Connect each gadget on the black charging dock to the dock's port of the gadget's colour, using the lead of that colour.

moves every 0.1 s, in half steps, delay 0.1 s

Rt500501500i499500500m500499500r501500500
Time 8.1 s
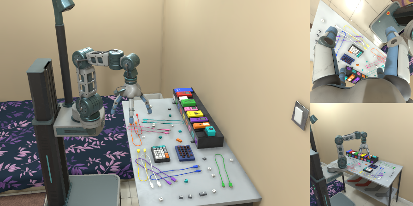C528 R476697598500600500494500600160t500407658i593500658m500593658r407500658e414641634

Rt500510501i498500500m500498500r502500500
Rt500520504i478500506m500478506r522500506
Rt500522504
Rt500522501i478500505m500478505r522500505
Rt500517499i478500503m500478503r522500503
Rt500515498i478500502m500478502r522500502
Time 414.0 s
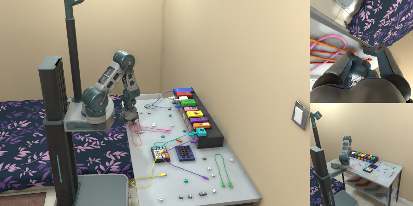C528 R463778711495585553492447584000t500521628i520500658m500481596r480500658e462654662

R512502479
R509502476
R506502473i501500499
R505500472
R502496475
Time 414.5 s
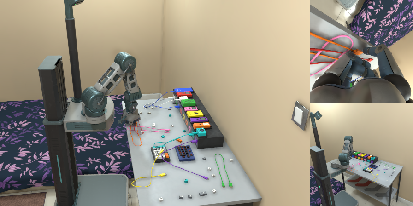C528 R465778705495585553492447584000t500521628i520500657m500481596r480500658e464654657

R503494481i501500500
Ri500500501
R501498497
hold
hold
Ri492500500r509500500
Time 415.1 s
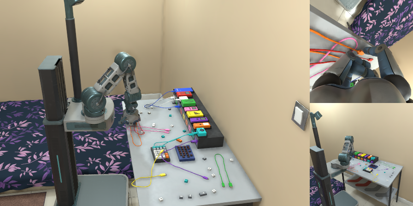C528 R466777703495585553492447584000t500521628i520500658m500481596r480500658e464653655

Ri481500490r519500490
Ri481500490
Ri482500489r518500489
Ri483500488r517500488
hold
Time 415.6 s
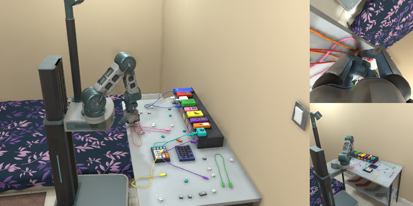C528 R466777703495585553492447584000t500521628i509500653m500481596r491500653e464653655

hold
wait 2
R500484500e483486492
R501468497e467478480
R504456489500508500500e451470469
R510450478500516500500e435464459
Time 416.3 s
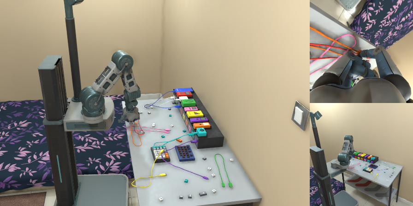C528 R466772702496585553494447585000t500521628i509500653m500481596r491500653e457649651

R515436469500524500500e417458452
R516428462500528500500e403458450
R519428454500534500500e397460452
R519430445500542500500e398462458
R518434437503550501500e389470467
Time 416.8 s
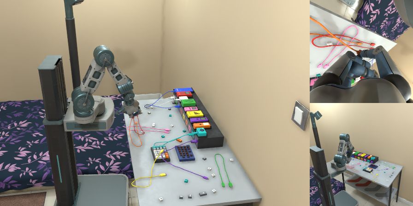C528 R471756692510585552514447584000t500521628i509500653m500481596r491500653e437640641

R518438433504554500500
R519442430502558499500
R521446429502558499500e395484501
R520448427502558499500e404490511
R518452424501558497500e415492512
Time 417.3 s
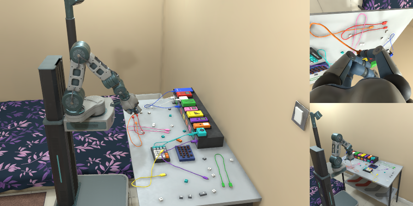C528 R477738671538583541557445561000t500521628i509500653m500481596r491500653e404633636

R521460420501558497500
R522466418503560497500
R519470415503560497500
R520476412500558496500
R521482411500558496500
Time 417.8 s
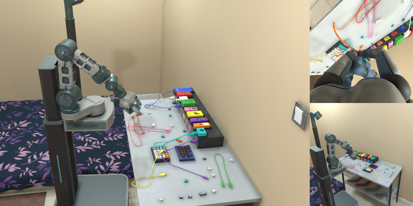C528 R482729648556581516578442522000t500521628i509500653m500481596r491500653e389632639

R521486411500558496500
R521488410500558496500
R500500500500500500500
hold
hold
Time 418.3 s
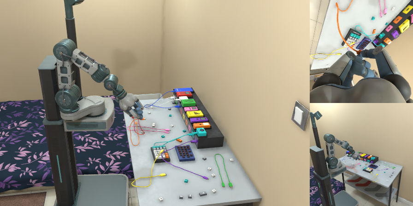C528 R485727638559580504580440504000t500521628i509500653m500481596r491500653e388632639

hold
hold
R504500498
R514500483500500509500
R527500463497502519500
R539500445496504526500
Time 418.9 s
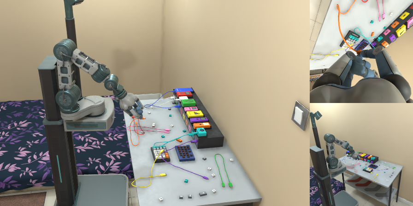C528 R486727636556583504583444504000t500521628i509500653m500481596r491500653e393632637

R541500435497506528500
R535500432499508522500
R526500431500512511500
R516498434499516503500
R509496432498518501500
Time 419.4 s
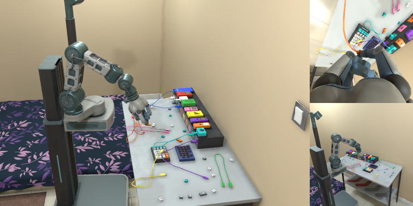C528 R494728620541591500591459499000t500521628i509500653m500481596r491500653e406633632

R507496433500518500500
R508496431500516500500
R508494431499516498500
R507496433498516501500e514514487
R506494436498518501500e510512489
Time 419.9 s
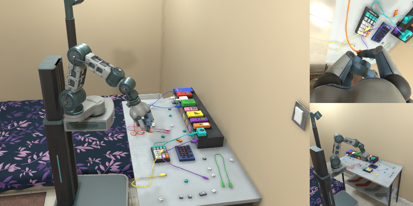C528 R497727600540591494590459484000t500521628i509500653m500481596r491500653e411635627

R504492437499516498500
R508490439498516496500
R505490443498514496500
R502488446498514495500
R504486446498514495500
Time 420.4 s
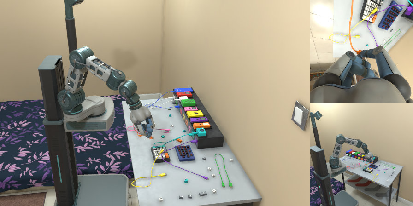C528 R498724584540591487586458472000t500521628i509500653m500481596r491500653e413637623

R507488447498514496500
R507486447498514496500
R504486446497516497500
R502486446497516497500
R505488447498514495500
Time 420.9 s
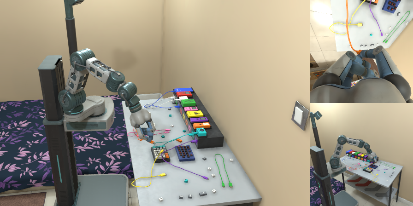C528 R499721569541589480580455461000t500521628i509500653m500481596r491500653e416638619

R505488447498514495500
R504486446497514497500
R505486447497514497500
R505488454498512496500
R503492463498510496500
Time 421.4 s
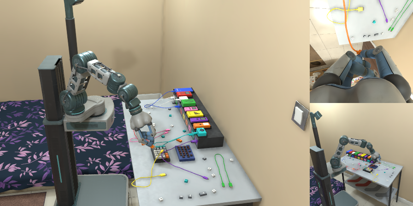C528 R501717555541587473573451452000t500521628i509500653m500481596r491500653e419640614

R502494479
hold
hold
hold
hold
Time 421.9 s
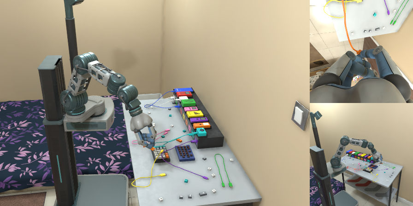C528 R501716551541587471571450450000t500521628i509500653m500481596r491500653e420640613

hold
hold
hold
hold
hold
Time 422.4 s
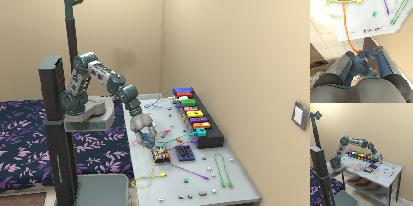C528 R501716551541587471571450450000t500521628i509500653m500481596r491500653e420640613

R500522496500506500500
R500546489500514500500e511514495
R501568487500520500500e522522490
R497576484497524499500e528524489
R499582483497526499500
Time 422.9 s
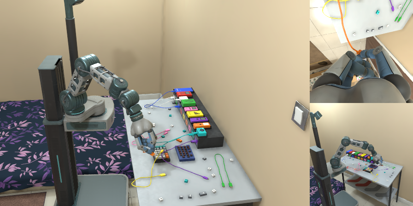C528 R501727548538586467565450443000t500521628i509500653m500481596r491500653e424644611

R499582483499526498500
R497578484499526498500
R495574485500524500500
R497568488500522500500
R499564487500522500500
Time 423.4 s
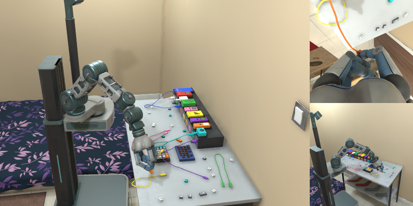C528 R500746544531586459551449431000t500521628i509500653m500481596r491500653e433650608

R497562488500522500500e537538485
R497560488501522502500e533538490
R494562487501522502500
R497560488500520500500
R499548492500516500500
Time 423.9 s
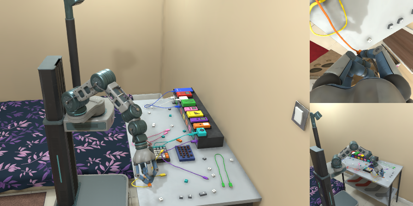C528 R499765540520587454535450421000t500521628i509500653m500481596r491500653e444661603

R498538496500510500500
R501528497
R499522498500502500500
R497520499
R500520500
